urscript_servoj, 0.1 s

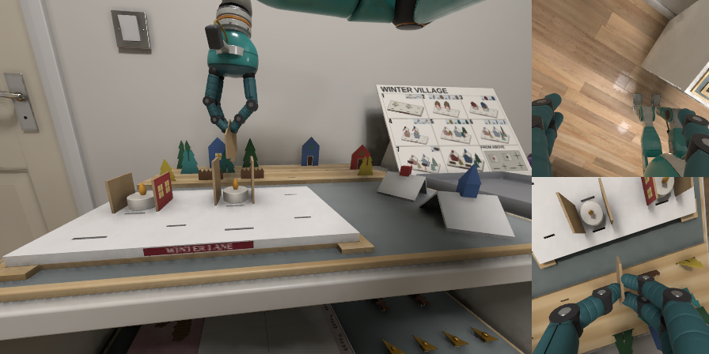R joints 123 77 -75 108 105 -90 12, 504 -202 139, 6 6 -100, 67 73 8, 0, tips 0 -6 145, 12 8 146, -12 7 146. L joints 130 96 -72 115 -64 104 -38, 423 303 211, -1 0 -100, 0 -100 0, 126, tips 0 75 145, 12 -74 147, -12 -74 147. Torso joints 356. Base. Head -34 14. Camera 168 -53 127, 80 -55 -25, -57 -82 0
servoj([2.1415, 1.3469, -1.3136, 1.8784, 1.8401, -1.5658, 0.2011]) # right
rq_move(255) # right
set_thumb([0.000, -0.006, 0.145]) # right
set_index([0.012, 0.008, 0.146]) # right
set_middle([-0.012, 0.007, 0.146]) # right
servoj([2.2613, 1.6702, -1.2653, 2.0009, -1.1234, 1.8109, -0.6702]) # left
rq_move(0) # left
set_thumb([0.000, 0.075, 0.145]) # left
set_index([0.012, -0.074, 0.147]) # left
set_middle([-0.012, -0.074, 0.147]) # left
set_torso([0.356])
set_base([0.000, 0.000, 0.0000])
set_head([-0.6013, 0.2486])

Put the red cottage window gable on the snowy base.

servoj([2.1808, 1.2678, -1.3229, 1.8875, 1.8324, -1.5712, 0.6085]) # right
set_thumb([0.000, 0.021, 0.127]) # right
set_index([0.012, -0.013, 0.135]) # right
set_middle([-0.012, -0.015, 0.134]) # right
